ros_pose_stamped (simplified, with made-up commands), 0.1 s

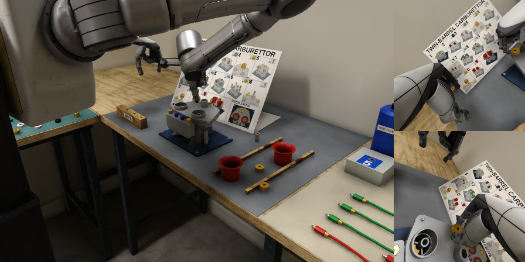R 551 -59 128, 12 -6 -99, 81 58 6, 10, tips 15 31 134, 17 67 135, 7 49 67, -11 46 60. L 547 163 182, 0 0 -100, -96 27 0, 36, tips 13 -15 134, 16 -87 135, 7 -47 80, -11 -43 71. Base. Camera -285 -764 537, 68 58 -45, 64 -77 -2
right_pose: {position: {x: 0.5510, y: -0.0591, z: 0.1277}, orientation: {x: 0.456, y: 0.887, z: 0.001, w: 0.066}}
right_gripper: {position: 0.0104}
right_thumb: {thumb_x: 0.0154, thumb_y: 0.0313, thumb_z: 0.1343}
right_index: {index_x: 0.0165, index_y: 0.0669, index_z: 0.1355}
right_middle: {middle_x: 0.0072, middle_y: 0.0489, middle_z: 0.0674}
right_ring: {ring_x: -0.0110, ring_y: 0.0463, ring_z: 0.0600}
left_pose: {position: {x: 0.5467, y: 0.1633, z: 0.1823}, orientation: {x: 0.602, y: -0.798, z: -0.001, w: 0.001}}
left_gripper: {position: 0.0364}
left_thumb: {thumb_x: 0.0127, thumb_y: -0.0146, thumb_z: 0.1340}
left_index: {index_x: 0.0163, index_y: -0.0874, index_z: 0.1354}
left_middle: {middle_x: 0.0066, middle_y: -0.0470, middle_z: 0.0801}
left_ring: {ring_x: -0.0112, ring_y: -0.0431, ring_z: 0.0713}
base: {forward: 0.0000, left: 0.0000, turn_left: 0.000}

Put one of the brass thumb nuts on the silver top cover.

right_pose: {position: {x: 0.5510, y: -0.0586, z: 0.1247}, orientation: {x: 0.477, y: 0.876, z: 0.000, w: 0.067}}
right_gripper: {position: 0.0001}
right_thumb: {thumb_x: 0.0155, thumb_y: 0.0411, thumb_z: 0.1323}
right_index: {index_x: 0.0176, index_y: 0.0578, index_z: 0.1333}
right_middle: {middle_x: 0.0072, middle_y: 0.0485, middle_z: 0.0678}
right_ring: {ring_x: -0.0109, ring_y: 0.0462, ring_z: 0.0603}
left_pose: {position: {x: 0.5465, y: 0.1630, z: 0.1825}, orientation: {x: 0.602, y: -0.798, z: -0.001, w: 0.001}}
left_gripper: {position: 0.0366}
left_thumb: {thumb_x: 0.0131, thumb_y: -0.0144, thumb_z: 0.1341}
left_index: {index_x: 0.0164, index_y: -0.0873, index_z: 0.1354}
left_middle: {middle_x: 0.0066, middle_y: -0.0466, middle_z: 0.0802}
left_ring: {ring_x: -0.0112, ring_y: -0.0431, ring_z: 0.0714}
